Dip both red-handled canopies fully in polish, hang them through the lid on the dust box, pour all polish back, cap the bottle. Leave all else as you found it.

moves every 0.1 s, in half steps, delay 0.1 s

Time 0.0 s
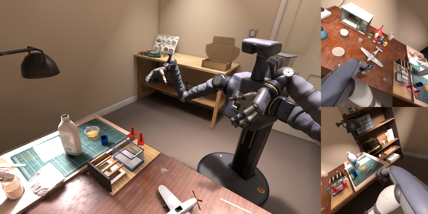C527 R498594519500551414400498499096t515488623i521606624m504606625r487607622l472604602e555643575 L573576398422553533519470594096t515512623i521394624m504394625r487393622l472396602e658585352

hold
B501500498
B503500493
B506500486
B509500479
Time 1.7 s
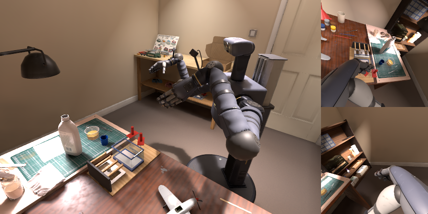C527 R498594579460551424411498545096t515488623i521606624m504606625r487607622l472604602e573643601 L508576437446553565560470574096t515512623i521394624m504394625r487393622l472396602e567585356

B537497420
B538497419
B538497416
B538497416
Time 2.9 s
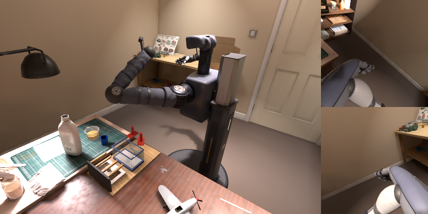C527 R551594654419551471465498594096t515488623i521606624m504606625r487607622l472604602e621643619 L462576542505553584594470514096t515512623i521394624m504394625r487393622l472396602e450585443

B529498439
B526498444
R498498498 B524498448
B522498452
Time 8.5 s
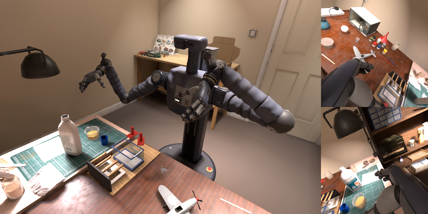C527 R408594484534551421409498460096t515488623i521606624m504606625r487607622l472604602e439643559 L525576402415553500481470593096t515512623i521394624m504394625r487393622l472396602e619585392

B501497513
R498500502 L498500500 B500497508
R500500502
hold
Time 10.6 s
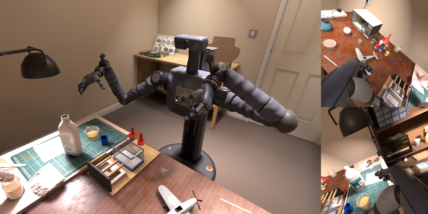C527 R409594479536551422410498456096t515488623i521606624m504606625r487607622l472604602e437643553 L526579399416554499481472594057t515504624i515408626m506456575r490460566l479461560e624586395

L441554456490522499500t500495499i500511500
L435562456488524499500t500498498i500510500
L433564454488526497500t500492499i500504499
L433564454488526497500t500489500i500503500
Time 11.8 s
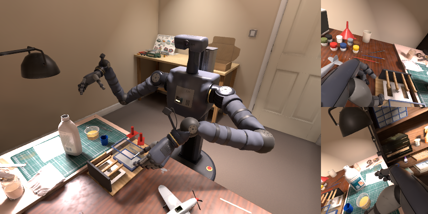C527 R409594479536551422410498457096t515488623i521606624m504606625r487607622l472604602e437643553 L484620372429564530535495594028t515483624i516424625m506456574r490460566l478461560e606608390

L452548482492518499500
L467532490494510499500
L482514496496506500500e484500500
Le494496499
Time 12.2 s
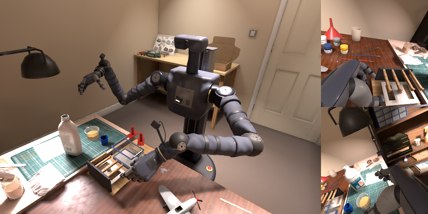C527 R409594479536551422410498456096t515488623i521606624m504606625r487607622l472604602e437643553 L475629369434567534546500589030t515484624i515422625m506456574r490460566l478461560e597612389

hold
hold
L496506503t500497500i500502500
L491514511t500494500i500504500
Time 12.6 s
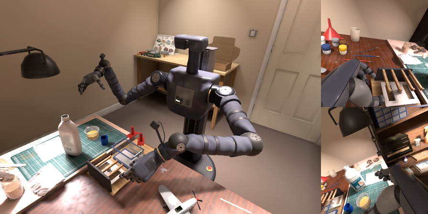C527 R409594479536551422410498456096t515488623i521606624m504606625r487607622l472604602e437643553 L474629369434567535547500588030t515484624i515422625m506456574r490460566l478461560e596611389

L486520514
L486520514500498500500t500495500i500504500
L486522516t500496500i500504500
L486522516t500496500
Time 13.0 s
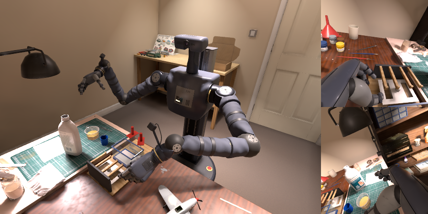C527 R409594479536551422410498456096t515488623i521606624m504606625r487607622l472604602e437643553 L471634372434567534546500589022t515478624i516427625m506456574r490460566l478461560e594613390

L484522514t499496500i499504500
L484522514t499496500i499504500
L482522514t500496500
L482522512t500495500i500504500
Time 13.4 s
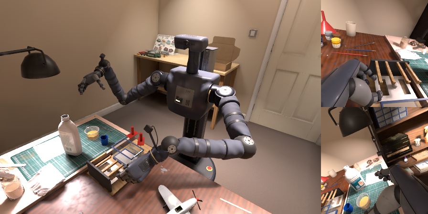C527 R409594479536551422410498456096t515488623i521606624m504606625r487607622l472604602e437643553 L468639375434567534546500589015t515473625i515431625m506456574r490460566l478461560e591616390

L483520510t500495500i500504500
L483520510t500496500i500504500e486506502
L485518508t500495500i500504500e488504503
L489514507t500496500i500505500
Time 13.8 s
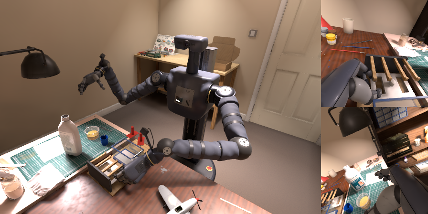C527 R409594479536551422410498456096t515488623i521606624m504606625r487607622l472604602e437643553 L464643377434567534546500589007t515468625i515435625m506456574r490460566l478461560e588619391

L491512505t500495500
L494510501t500496500i501505500
L505508495t499497500i500505500
L518502486t500496500i501505500
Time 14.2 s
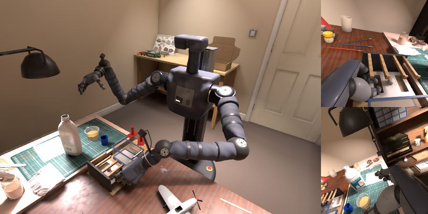C527 R409594479536551422410498456096t515488623i521606624m504606625r487607622l472604602e437643553 L462645378434567534546500589000t515462624i516440625m506456574r490460566l478461560e586620392

L527500477t499496500i500505500
L531500474t500496500i501505500
L534500472i500505500
L534500472t500493498i501506498
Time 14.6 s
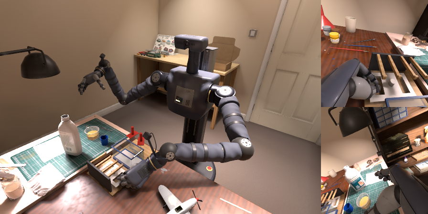C527 R409594479536551422410498456096t515488623i521606624m504606625r487607622l472604602e437643553 L467645374434567534546500589000t515459625i516445626m506456574r490460566l478461560e590619391

L534500472t501484494i503515494m500500497r500500497l501500498
L532500472t501482493i503516493e527488497
L529498473m500500497r500500497l501499497e525486497
L527494477t501482493i502517493m500500497r500500497l501500497
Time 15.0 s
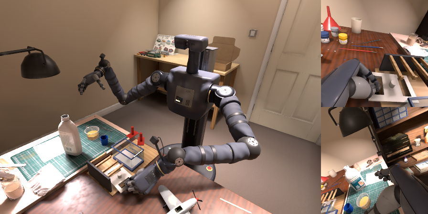C527 R409594479536551422410498456096t515488623i521606624m504606625r487607622l472604602e437643553 L475645367434567534546500589000t515457624i518447626m506456572r490460564l479461558e596618391

L516488488t501484494i502515494m500500497r500500497
L502482498t502484494m500500497r500500497l500500498
L498486504t502483493i503517493m500500497r500500497l500500498
Lt503479491i504521490m500500497l500500498
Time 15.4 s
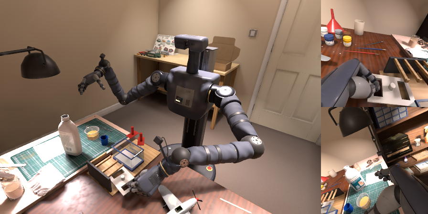C527 R409594479536551422410498456096t515488623i521606624m504606625r487607622l472604602e437643553 L478643365434567534546500589000t515456624i516447626m506456568r490460561l479461555e599616391

Lt503476489i504524488m500500497r500499497l500499498
Lt504473487i506527486m500500497l500499498
L498500500t504472486
L496500501t503483492i502518491m500500501r500500501l500500501
L496498503498500498500t502503498i500498498m500502504l500500503
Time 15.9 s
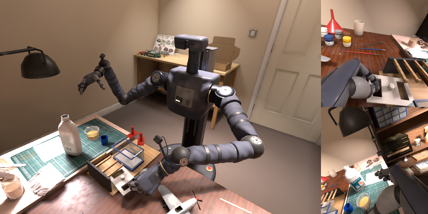C527 R409594479536551422410498456096t515488623i521606624m504606625r487607622l472604602e437643553 L478643365434567534546500589000t514456624i516448625m506456564r490459557l479460552e599616390

L493498505499500496500t501518501i498483501m500501508r500500505l500501507
L491498507499500496500t500520501i498483501m500500506r500500505
L491500507499500496500t500516501i498486501m500499505
L493498507497502496500
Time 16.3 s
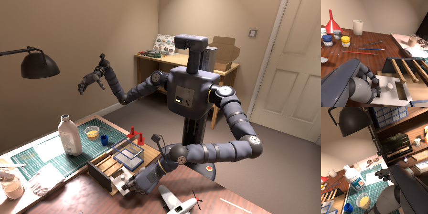C527 R409594479536551422410498456096t515488623i521606624m504606625r487607622l472604602e437643553 L476642366436569533546500589007t515468624i516435626m506457571r490460562l478461558e597615390

L493498507m500500502r500500502l501500501
L491500507499500496500
L489502509499500496500r500500502
L489500509499500496500
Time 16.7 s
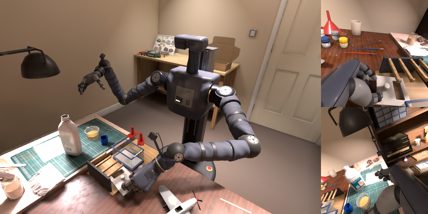C527 R409594479536551422410498456096t515488623i521606624m504606625r487607622l472604602e437643553 L474642368438571533547500589017t515475624i516430626m506457574r490460564l479461559e595615390

L489500511498500498500
L487502510t500499500
L487504510
L489504509
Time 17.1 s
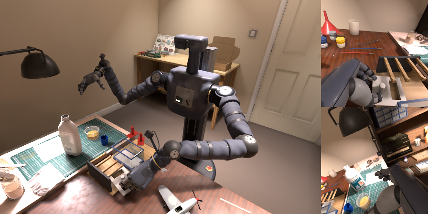C527 R409594479536551422410498456096t515488623i521606624m504606625r487607622l472604602e437643553 L472643370439573532547500588017t515476624i515430626m506457574r490460565l479461560e592615390

L489502509
L491502507
hold
hold
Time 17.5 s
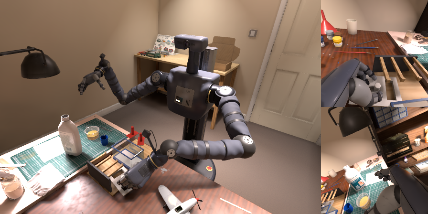C527 R409594479536551422410498456096t515488623i521606624m504606625r487607622l472604602e437643553 L469643372439573532547500588016t515475624i515430626m506457574r490460565l479461560e590615390

L500500500
hold
Lt500497500i500503500
Lt500496500i500504500
hold
Lt500496500i500504500
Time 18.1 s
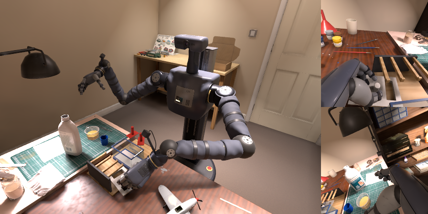C527 R409594479536551422410498456096t515488623i521606624m504606625r487607622l472604602e437643553 L469643372439573532547500589013t515473624i516432626m506457574r490460565l479461560e590615390

Lt500497500i500504500
Lt500497500i500504500
Lt500501500i500504500
Li500504500
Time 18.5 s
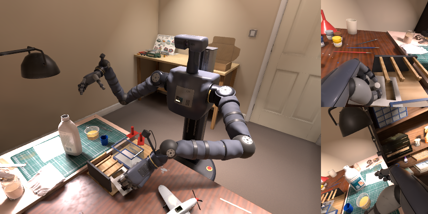C527 R409594479536551422410498456096t515488623i521606624m504606625r487607622l472604602e437643553 L469643372439573532547500588007t515469624i516437626m506457574r490460565l479461560e590615390

Li500504500
Li500504500
Li501505500
Lt500497500i501503499
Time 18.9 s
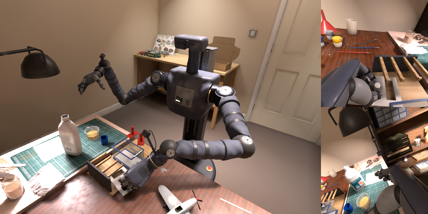C527 R409594479536551422410498456096t515488623i521606624m504606625r487607622l472604602e437643553 L469643372439573532547500589007t515471624i516441626m506457574r490460565l479461560e590615390

Lt500493498i501507497m500500498r500500499l500500498
Li500505497m500500497r500500497
Lt500493498i501506498l500500497
Li501507498m500500497r500500497
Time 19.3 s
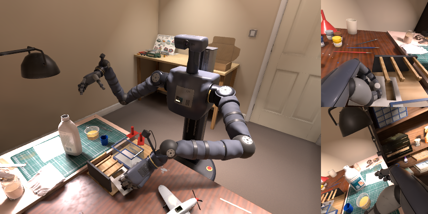C527 R409594479536551422410498456096t515488623i521606624m504606625r487607622l472604602e437643553 L469643372439573532547500589005t515469624i516443625m506457572r490460564l479461558e590615390

Lm500500497r500500497l501500498
Lt500493499m500500497l501499498
Lm500500497r500500497l500499498
L502498500m500500497l500500498
L504492497m500500497r499499498l500500498
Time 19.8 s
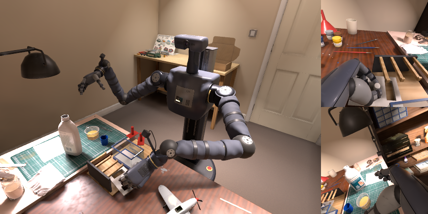C527 R409594479536551422410498456096t515488623i521606624m504606625r487607622l472604602e437643553 L469643372439573532547500589005t515469624i516443625m506456568r491460560l479460555e590615390

L509484491500496500500
L525482477500492500500m500499498r499499499l500499498
L538484466500488500500t501494498i501506498r500499499e531486496
L543486459500486500500t501495499i501505499m500499500r500499500l500499500e535484496
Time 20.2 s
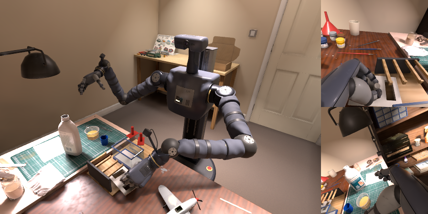C527 R409594479536551422410498456096t515488623i521606624m504606625r487607622l472604602e437643553 L472641369438573530544500590005t515469624i516443625m506456565r490459558l479460553e592614390

L543484459500484500500m500500501
L538474466500486500500r500500501l500500501
L531458476500490500500m500501501
L519438490
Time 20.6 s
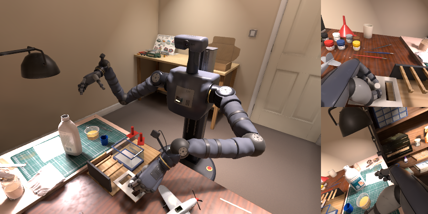C527 R409594479536551422410498456096t515488623i521606624m504606625r487607622l472604602e437643553 L481637361435573523534500594005t515469624i516443626m506455566r490458558l478459553e599612390

L509428509t501494498i501507497
L501430528t501492498i501508497
L495436544t501491498i501508497m500499498r500499499l501500499
L489454559t501490497i501509497r500499498e488474497
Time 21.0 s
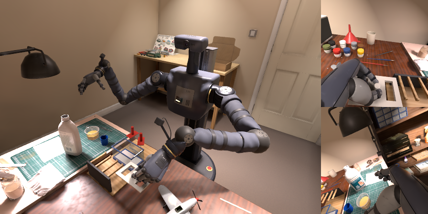C527 R409594479536551422410498456096t515488623i521606624m504606625r487607622l472604602e437643553 L483623362435572522532500595005t515469624i516443625m507456566r490458559l478459553e601606389

L483472570t502489497i502510497m500499498l500499498
L479488574t502488497m500500498r500499498
L477498574i502511496
L475506575t501489497
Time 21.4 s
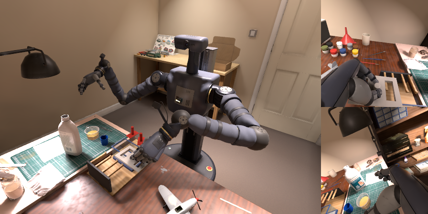C527 R409594479536551422410498456096t515488623i521606624m504606625r487607622l472604602e437643553 L480616376435573522532500595005t515469624i517443626m507455564r490457557l478458551e598603388

L473512573
L471516571
L472516567e459504503
L478514552e463496504
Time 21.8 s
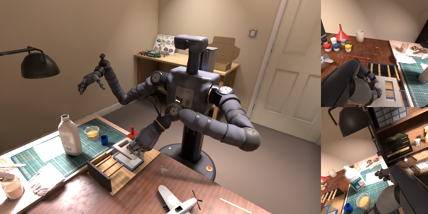C527 R409594479536551422410498456096t515488623i521606624m504606625r487607622l472604602e437643553 L475618390435573522532500595004t515468624i516443625m507455563r490457556l478458551e590605389

L484508534e473498503
L492504517e486504502
hold
hold
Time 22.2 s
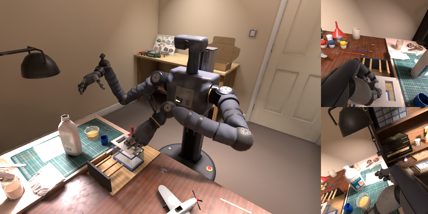C527 R409594479536551422410498456096t515488623i521606624m504606625r487607622l472604602e437643553 L470620400435573522532500595004t515468624i516443625m507455563r490457556l478458551e584605389

hold
L500508500502498498500
L500514500502496498500
L500518500
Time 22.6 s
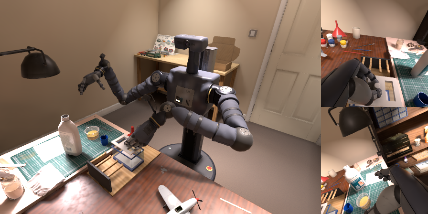C527 R409594479536551422410498456096t515488623i521606624m504606625r487607622l472604602e437643553 L470622400435573522531499595004t515468624i516443625m507455563r490457556l478458551e584605389

L500516498502498500500
L500514498
L500512500
L500510500
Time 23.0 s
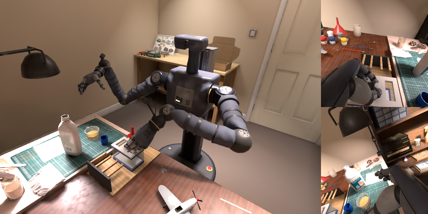C527 R409594479536551422410498456096t515488623i521606624m504606625r487607622l472604602e437643553 L470625400435573522530498595004t515469624i516443625m507455563r490457556l478458551e584607389

L500508500
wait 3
Lt501494499i501505499
Lt500501500i500501500
L500500500t500502500i500499500
L500496500t500503500i500498500
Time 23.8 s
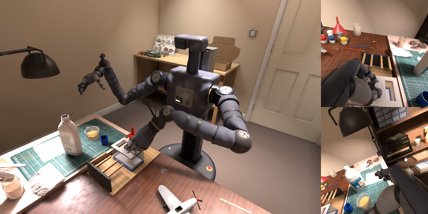C527 R409594479536551422410498456096t515488623i521606624m504606625r487607622l472604602e437643553 L470626400435573522530498595006t516470624i516442626m507455563r490457556l478458551e584608389

L506486499t500503500i500496500
L513474496t500506500i499491500m500500502r500501502l500501501
L519462494t500503500m500503504r500500504l500500503
L527458497500504500500t500501500m500501507r500502506l500501503
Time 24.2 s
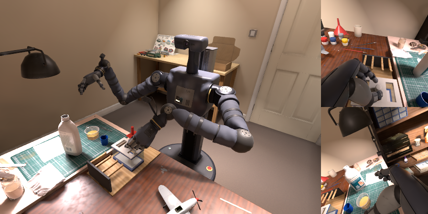C527 R409594479536551422410498456096t515488623i521606624m504606625r487607622l472604602e437643553 L471623400435573522530498595011t515473624i516438626m507455563r490457556l478458551e585607389

L547460514500512504500m500500504r500501503l501502506e553482494
L567470530501522506500m500500503r500503504e577488497
L573486545501526508500m500500502r500502503l500500503e584500502
L564502550501526508500r500501503l500500502e582508506
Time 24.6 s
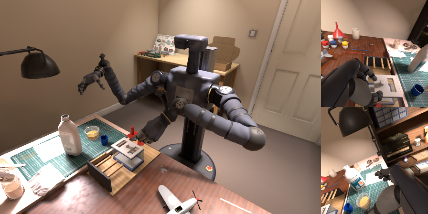C527 R409594479537551422410498456096t515488623i521606624m504606625r487607622l472604602e437643553 L481615403435571527538499593015t515474624i516433626m507456569r490459562l478461557e596604388

L539510541503522506500m500500502r500500502
L515510524503516504500m500500502
L503508510502508502500m500500502r500499502
Lm500500502l501500501
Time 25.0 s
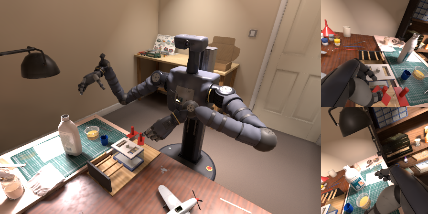C527 R409594479536551422410498456096t515488623i521606624m504606625r487607622l472604602e437643553 L490616412437567539552500585015t515474624i516432626m507457572r490460565l478461559e608605390

Lm500500502
hold
L498500500
L489510505m499499501
L480520512
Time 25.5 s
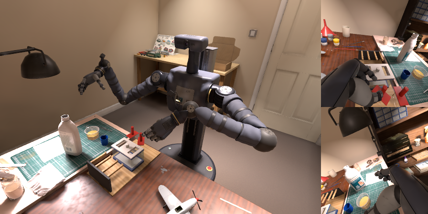C527 R409594479536551422410498456096t515488623i521606624m504606625r487607622l472604602e437643553 L490617412437567539553500585015t515474624i516432626m507457574r490459566l479461560e608606390

L476524515
L476524515
L480520512
L487514508
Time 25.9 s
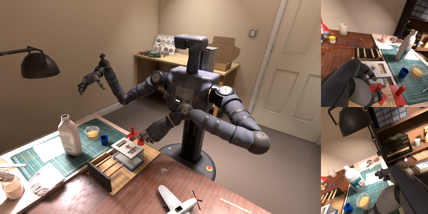C527 R409594479536551422410498456096t515488623i521606624m504606625r487607622l472604602e437643553 L485622415437567539553500585015t515474624i516432626m506456574r490459567l479461560e602609390

L493508505
hold
L500500500500502500500
hold
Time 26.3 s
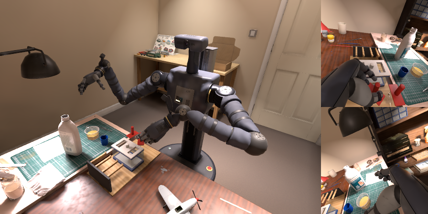C527 R409594479536551422410498456096t515488623i521606624m504606625r487607622l472604602e437643553 L483623416437567539553500585015t515474624i516432626m506456574r490459567l479461560e600611390

L502498498500500500500
Lt500495500i500505500
L500500500i500506500
Lt500495500i500506500
